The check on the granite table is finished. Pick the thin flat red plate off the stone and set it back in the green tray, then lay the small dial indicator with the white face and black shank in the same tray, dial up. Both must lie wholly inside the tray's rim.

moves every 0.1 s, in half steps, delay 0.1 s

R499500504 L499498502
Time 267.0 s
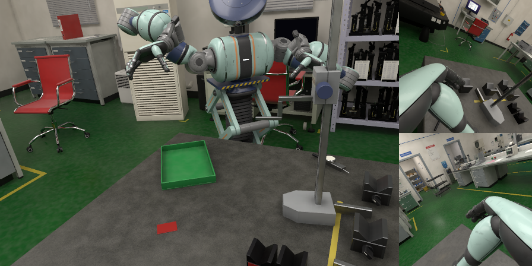C524 R455550485508556417401495487096t515488623i521606624m504606625r487607622e422517593 L594579521448551432417486554096t515512623i521394624m504394625r487393622e660599588

Rm500498500
Ri498500500m500481499r500489501
Ri496500500m500456485r500458494 L499498504
Ri495500500m502445462r502437467
Rm502459456r503449447
Ri498500500m502483469r502478457
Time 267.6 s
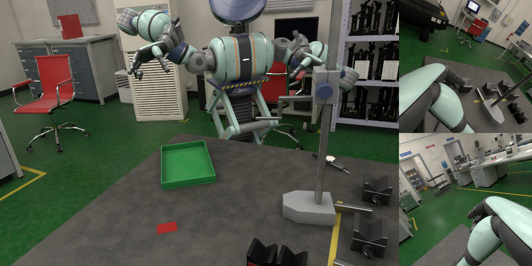C524 R455550485508556417401495487081t515488623i517606624m504561609r488562613e422517592 L594579521447552432417486554096t515512623i521394624m504394625r487393622e660599589

Rm501496487r501496479
Rm500499494r500499493
Ri499500500m500500496r500500495
R496500501500500494500t500503501i500496501m500500497
R492506493501500485500t500507501i500493501
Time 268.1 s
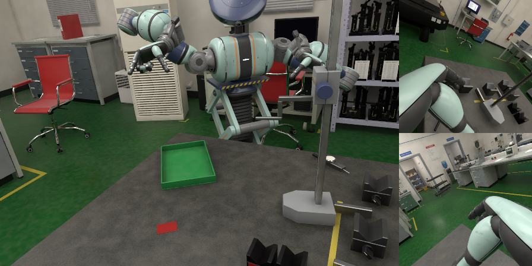C524 R455550485508556417401495487072t515488623i515605624m506544576r490539568e422517592 L594579521447552432417486554096t515512623i521394624m504394625r487393622e660599589

R484516484502500471500t500510501i500491501
R479526474501500454500t500511500i500490500
R472536465501502437500t500509499i500490496
R468546457502504422500t500509494i500490491
R465556454501506411500t500509491e463604460
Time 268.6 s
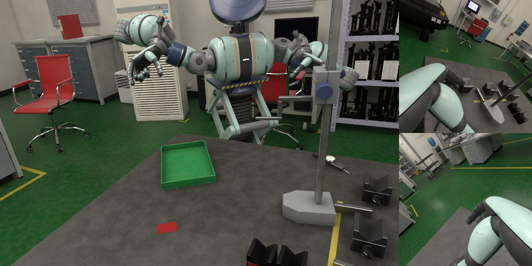C524 R452555479525552418405527487051t515501624i515590624m506544575r490540566e415528590 L594579521447551432417486554096t515512623i521394624m504394625r487393622e660599589

R466560457499506411500t500504493i500496492e469608466
R473562457497508412500t500503494i500496494
R478562452494510413500t500503496i500499500
R483566452494512413500t500510497i501493500m500500498r500501499
R487568451492514413500t500502497i500499498m500500499r500501500
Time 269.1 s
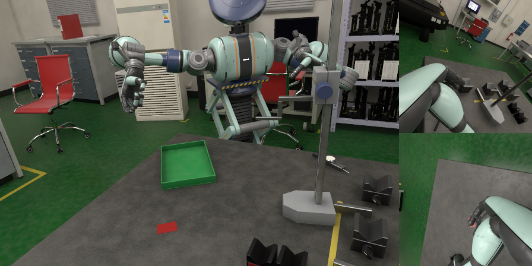C524 R447569465550518415453588492037t516511614i515581613m506544575r490540566e407552586 L594579521447552432417486554096t515512623i521394624m504394625r487393622e660599589

R490568450490516414500t500503500i500496499
R490568450489520416500t500508499i500492498m500500498r500500498
R492560455491522423500t500498498i500502499m500500501r500499500
R493550464493520434500t500496498
R493542470494518443500
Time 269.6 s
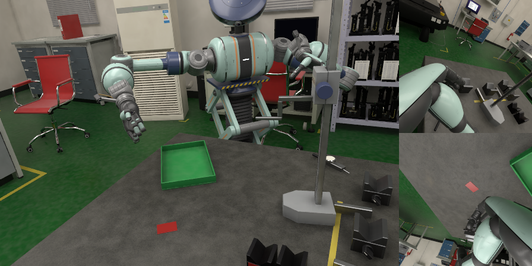C524 R443585450532478408526596486025t515519611i516574612m506544573r490540565e407562580 L594579521447552432417486554096t515512623i521394624m504394625r487393622e660599589

R495546473494522443500
R498552470495528435500e522592455 Le501506503
R499558460495532428500
R497570454497538418500
R503570450499540417500
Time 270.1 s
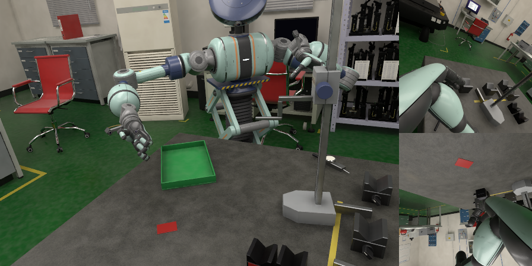C524 R443595438496466406567569472034t515513610i516580611m506544574r490540566e410580572 L594579521447551432417486554096t515512623i521394624m504394625r487393622e660599589

R516550446500540420500
R522544448504542421500
R524540449510544423500
R523536451514544422500
R526530454519544422500
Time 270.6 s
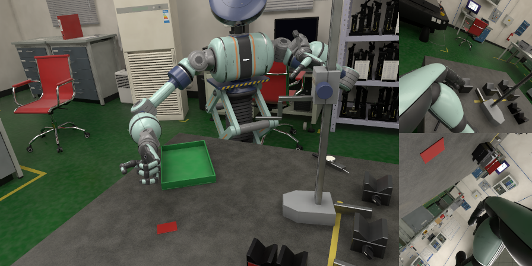C524 R442612425444493418581514443034t515513610i516580611m506544574r490540566e429609559 L594579521448552432417486554096t515512623i521394624m504394625r487393622e660599589

R528524461522542423500
R530516468527540423500
R529514478531538422500
R527510488535536423500
R525510500539534425500
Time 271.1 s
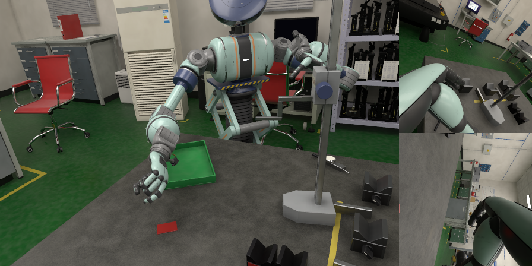C524 R449622415434554448551482416034t515513610i516580611m506544574r490540566e451611541 L594579521448552432417486553096t515512623i521394624m504394625r487393622e660599589

R527506514542530421500
R529504525538526426500
R526502528535522436500
R522502529528514450500
R515498524519510464500
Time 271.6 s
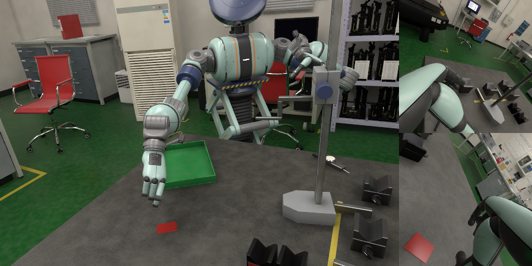C524 R457626419477597489518493402034t515513610i516580611m506544574r490540566e463597529 L594579521448551432417486554096t515512623i521394624m504394625r487393622e660599589

R510498520512506477500
hold
hold
hold
hold
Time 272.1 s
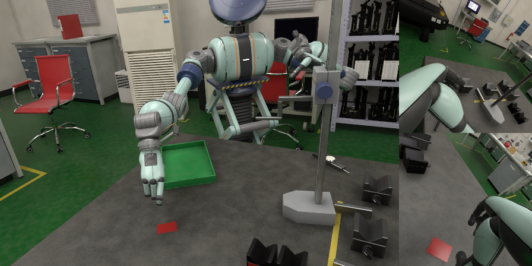C524 R460626422495600500513500401034t515513610i516580611m506544574r490540566e464592527 L594579521447552432417486554096t515512623i521394624m504394625r487393622e660599589

hold
R498498512
hold
R499498510
hold
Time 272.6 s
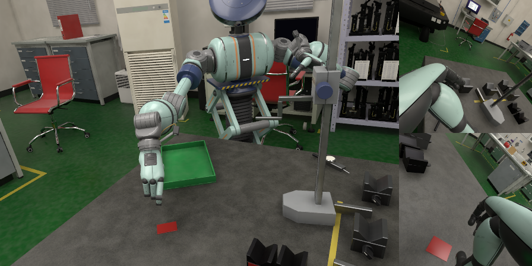C524 R460626422495600500513500401034t515513610i516580611m506544574r490540566e464592528 L594579521448552432417486554096t515512623i521394624m504394625r487393622e660599589

hold
hold
R501504509 L499504504
R501518509e517498489 L499518504e501526504
R501536511e517516489 L499536502e499544504
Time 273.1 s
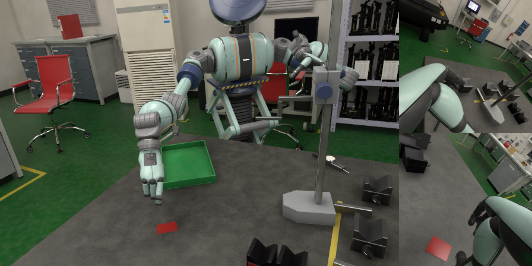C524 R460626422495600500513500401034t515513610i516580611m506544574r490540566e464592527 L594580521448552432417486554096t515512623i521394624m504394625r487393622e660599589

R501550511e516526491 L497548501e501554504
R502546507e517522489 L497546501e500550506
R501540509e517520489 L499540504e501548504
R501528509e515516488 L499528504e499540497
Re515500488 L497512501e499524496
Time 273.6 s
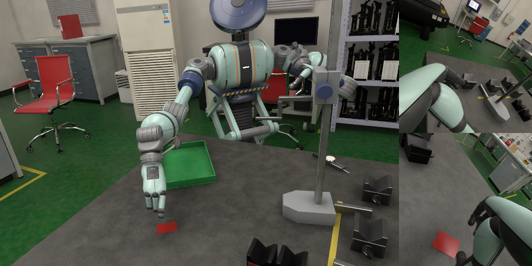C524 R460638422495600500513500401034t515513610i516580611m506544574r490540566e464603528 L594591521448552432417486554096t515512623i521394624m504394625r487393622e660610590

L497502501
hold
hold
hold
R504514508
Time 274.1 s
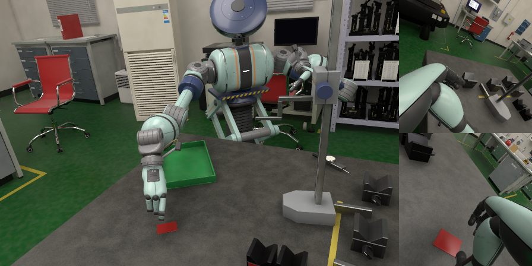C524 R460639422495600500513500401034t515513610i516580611m506544574r490540566e464605527 L594593521447551432417486554096t515512623i521394624m504394625r487393622e660612588

R508528507
R512544508
R512548508500502500500
R509546510
R505536510
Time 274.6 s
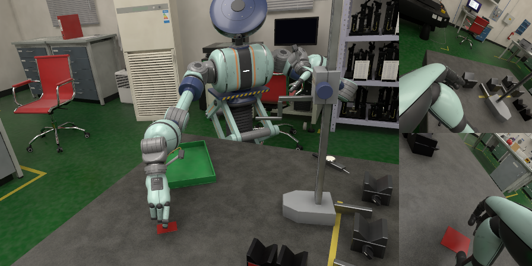C524 R462648422495600500513501401034t515513610i516580611m506544574r490540566e465609528 L594593521447552432417486554096t515512623i521394624m504394625r487393622e660612589

R501528511
R501520511 L499498504
R501508509
hold
R502504511
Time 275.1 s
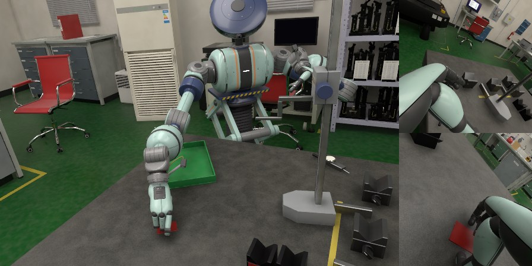C524 R462654421495600499512500401034t515513610i516580611m506544574r490540566e466610528 L594593521448551432417486554096t515512623i521394624m504394625r487393622e660612589

Ri500502501
hold
Rt500501498i500499498
R501508511t501505496i501496497
R501512511
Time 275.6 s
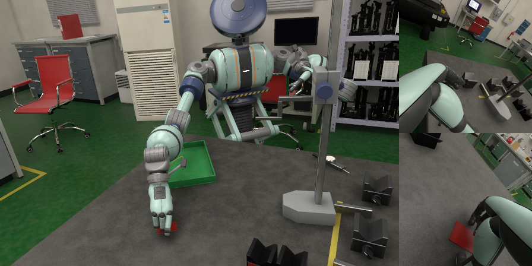C524 R462654421495600499512500401034t515513610i515580610m506544574r490540566e466611528 L594593521447551432417486554096t515512623i521394624m504394625r487393622e660612589

Rt501505498i501495499
Rt501505500i501495501
hold
Rt500503500i500496501
Rt500502500i500495501
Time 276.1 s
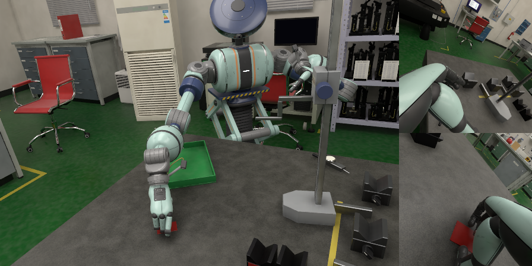C524 R462655421495600499512500401023t517521607i517574607m506544574r490540566e466610528 L594593521447551432417486554096t515512623i521394624m504394625r487393622e660612589

hold
Rt500497500i500500501
Rt499500499i500498499m500500499r500501499
R499500515t500503499i501495499m500500497r500500497
R500492513
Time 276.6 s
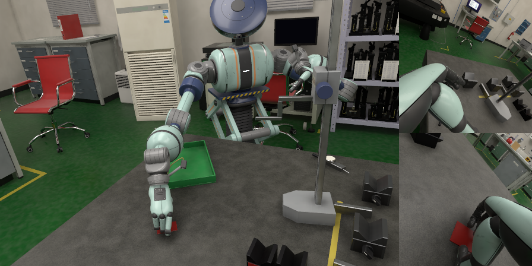C524 R462655421495600499512500401022t516521607i517572607m506544574r490540565e466610528 L594593521447551432417486554096t515512623i521394624m504394625r487393622e660612589

R500484513m500500497r500500497
R501478511t500504499m500500497r500500497
R501476511m500500497
R501474509m500500497r500501497
R501482509
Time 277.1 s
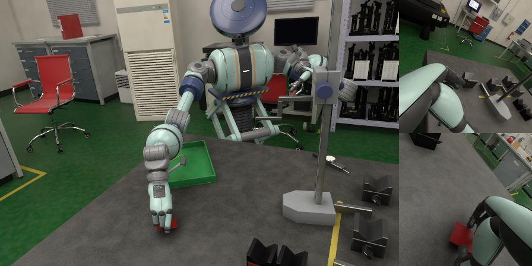C524 R462652422495600500512501401022t517521607i517571608m506544569r490540561e466610528 L594593521448552432417486554096t515512623i521394624m504394625r487393622e660612589

Rm500500497r500501498
hold
Rm500501498r500501499
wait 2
R503496510
R505496510
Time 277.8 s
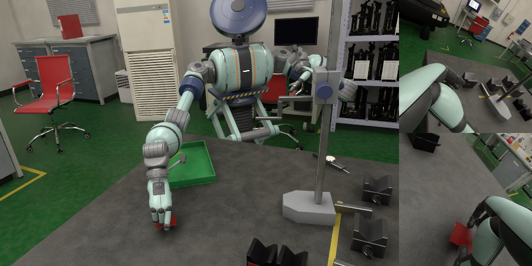C524 R462650421495600500512501401022t517521607i517571608m506545565r490542558e466609528 L594593521447552432417486554096t515512623i521394624m504394625r487393622e660612589

hold
hold
hold
R501496509 L499494502
R501486509e514468490 L499484502e501494504
R501470511e514454490 L499470504e501478504
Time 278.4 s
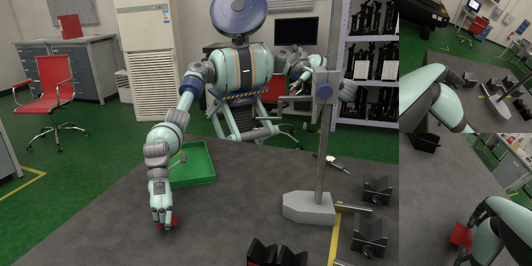C524 R462650422495600500512501401022t517521607i517571608m506545565r490542558e466609528 L594593521447552432417486554096t515512623i521394624m504394625r487393622e660612589

R499454510e514440490 L499456504e499466504
R501446511e517436489 L499448504e498460499
R501450509e517436489 L499452502e498462499
R501458509e517440489 L497458501e499466502
R501460509e514440490 L497460503e501468504
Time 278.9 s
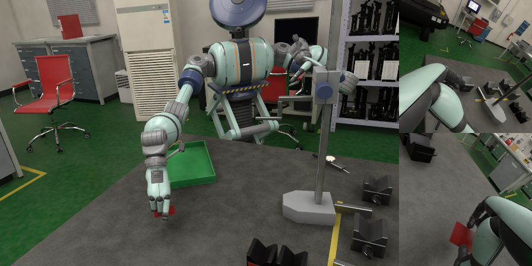C524 R462639422495600500512501401022t517521607i517571608m506545565r490542558e466600528 L595582521448551432417486553096t515512623i521394624m504394625r487393622e660602588

R501458509e516440491 L499460504e501466504
R501460511e517442489 L499464504e500470506
R501460511e517442489 L499462504e500470506
R501458509e517440489 L497458503e501468504
R501462511e517442489 L499460504e501468504
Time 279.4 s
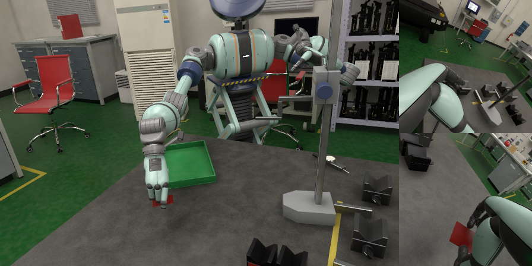C524 R462629422495600500512501401022t517521607i517571608m506545565r490542558e465591528 L594572521448552432417486554096t515512623i521394624m504394625r487393622e660592588

R501460511e517438489 L499458502e501468504
R501460511e517436489 L499460502e500468506
R501458509e517434489 L497460503e500466506
R501466509e518438489 L497466503e501470509
R501476511e519448488 L499476504e503480510
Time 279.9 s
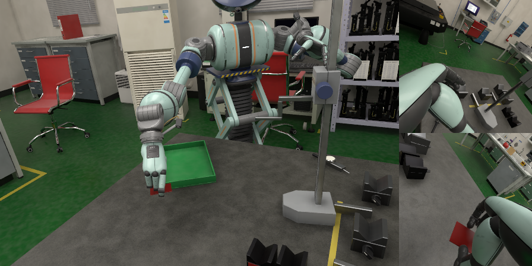C524 R463619422495600500512501401022t517521607i517571608m506545565r490542558e465580528 L594562521447552432417486554096t515512623i521394624m504394625r487393622e660582588

R501490511e521462488
hold
hold
hold
hold
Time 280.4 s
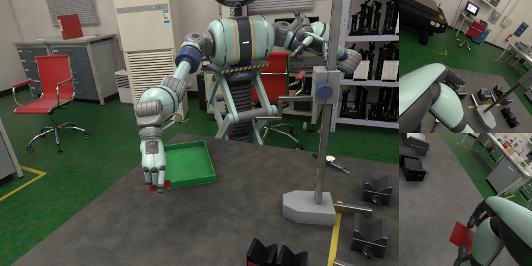C524 R462617421495600500512501401022t517521607i517571608m506545565r490542558e466577528 L594560521448552432417486554096t515512623i521394624m504394625r487393622e660579589

R502502526498496499500
R503512546498492499500
R502524566498488499500
R504524575499484497500
R505532589501482498500
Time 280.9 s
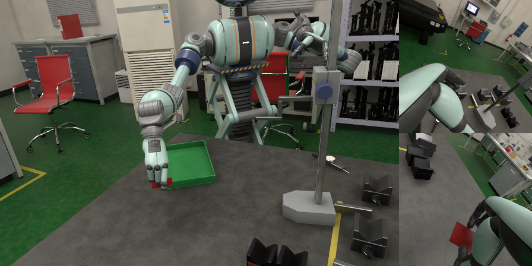C524 R463619429495600498517499402022t517521607i517571608m506545565r490542558e461588534 L594559521447552432417486554096t515512623i521394624m504394625r487393622e660579589

R506534599500480500500
R508540606500478500500
R506540610501476498500
R508540611503476499500
R507540608502476501500
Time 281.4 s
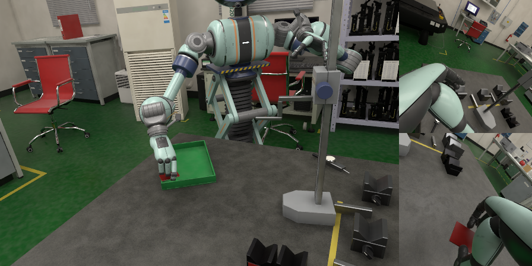C524 R465629453495600497535499407022t517521607i517571608m506545565r490542558e448606555 L594559521447552432417486554096t515512623i521394624m504394625r487393622e660579589

R508542606500476500500
R508544606501478498500
R508548604501478498500
R506554597501480498500
R505556576503484499500
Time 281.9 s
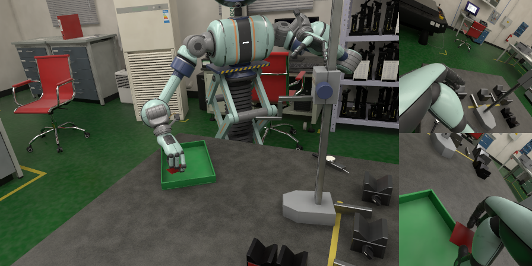C524 R467640481495600495554499416022t517521607i517571608m506545565r490542558e438615580 L594559521447552432417486554096t515512623i521394624m504394625r487393622e660579589

R503554546i500495498
R501546522e519514507
R501536511500498500500e521514495
R499518504e513506486
hold
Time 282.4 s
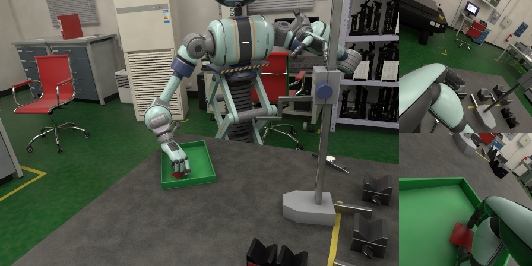C524 R468653492496600496560499420022t517521607i517571608m506545565r490542558e438619592 L594559521447552432417486554096t515512623i521394624m504394625r487393622e660579589

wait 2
Rt500503500i500496499
Rt500501500i500499500
Rt500499500i500501500
hold
Rt500498500i500502500
hold
Rt499496500i499505500
Rt497493502i498508501m500499503r500499503
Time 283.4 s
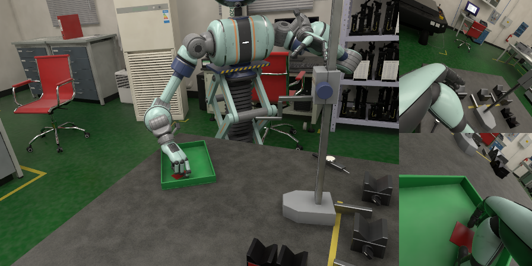C524 R468654492496600496561499420024t516520606i517573607m506545565r490542558e438619592 L594559521448552432417486554096t515512623i521394624m504394625r487393622e660579589

R499502502t498493502i498508501m500499505r500499505
Rt500494501i499506501m500500506r500499506
R499500504m500500506r500499505
R505482504497496501500i500499500
R520462503493490502500i500498500
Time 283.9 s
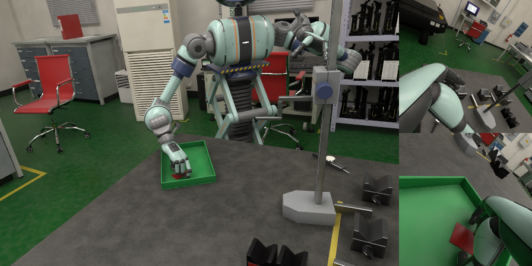C524 R468653492496600496561499421035t515513608i515582608m506544572r490540565e438619592 L595559521447551432417486554096t515512623i521394624m504394625r487393622e660579589

R555452500484480503500t501501500m500500501r500500501
R589456499480472504500t500503500i500498500
R614472499477468505500i500499500
R623486498477466505500e549522462
R628494496477466505500
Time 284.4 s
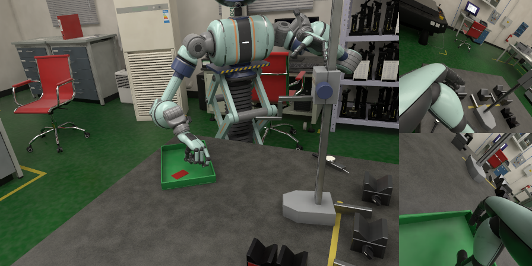C524 R488644491495598479577491436032t515515608i516579608m506544574r490540566e440619589 L594559521448552432417486554096t515512623i521394624m504394625r487393622e660579589

R627496495477468505500
R628498498475468504500
R628498498476468502500
R626498497478468503500e571516455
R624498496477468505500
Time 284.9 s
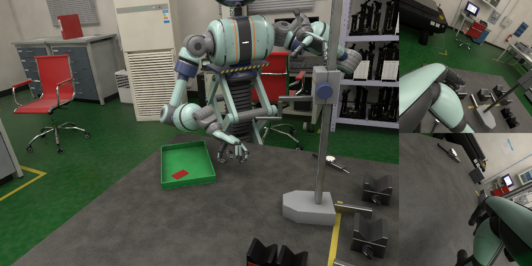C524 R522644489500591459592484464032t515515608i516579608m506544574r490540566e453624582 L594559521448552432417486554096t515512623i521394624m504394625r487393622e660579589

R628498498477468505500
R624498496477468505500
R624498496477468505500
R626498497477468505500e578496451
R621498498478470503500e580492452
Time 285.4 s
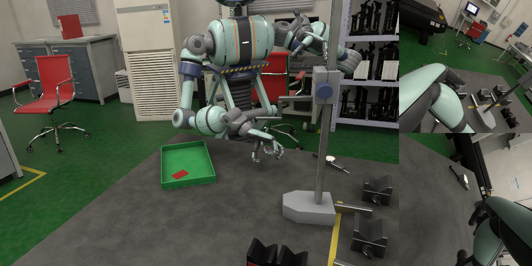C524 R555643487510581442599484495032t515515608i516579608m506544574r490540566e469626572 L594559521448552432417486554096t515512623i521394624m504394625r487393622e660579589

R624498496478468503500e579484449
R625498495477468505500
R624496496477468505500e572460432
R622498496477468505500e569450429
R620498495478468503500
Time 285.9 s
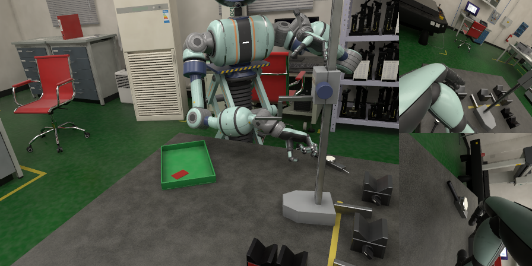C524 R589643485525569432596491526032t515515608i516579608m506544574r490540566e487622560 L594559521448552432417486553096t515512623i521394624m504394625r487393622e660579589

R611498496480472504500
R601496497482474504500
R572496500489480502500
R544496501493486502500
R520496505496494501500
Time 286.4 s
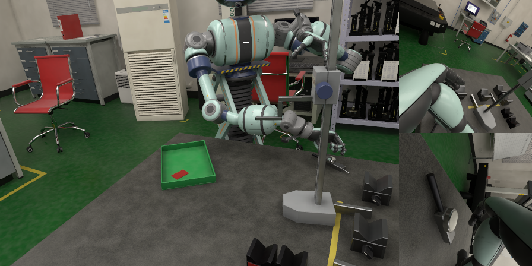C524 R615642483539559429588499547032t515515608i516579608m506544574r490540566e505611549 L595559521448552432417486554096t515512623i521394624m504394625r487393622e660579589

hold
hold
hold
hold
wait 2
R498498506
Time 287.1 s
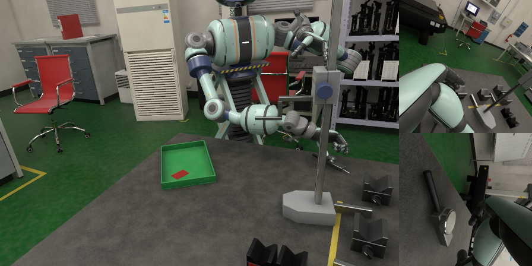C524 R617642483539558429587500549032t515515608i516579608m506544574r490540566e508610548 L594559521447552432417486554096t515512623i521394624m504394625r487393622e660579589

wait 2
R498498506
R497510508t501504499i501496500
R497524508502498501500i501495500
R499534510t501504499
R497534508t501506498i501494498m500500499r500500499
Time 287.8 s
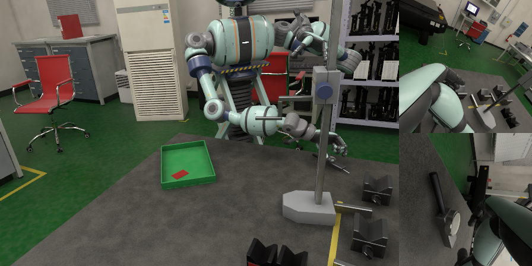C524 R616645483540558429587500549027t516518607i516576608m506544574r490540566e508610548 L594559521448552432417486554096t515512623i521394624m504394625r487393622e660579589

R497530508t500500499i500500499m500500501r500500501
R496522505t500500499
R497510508t500498501i499502501m500500501r500500501
R497502508
hold
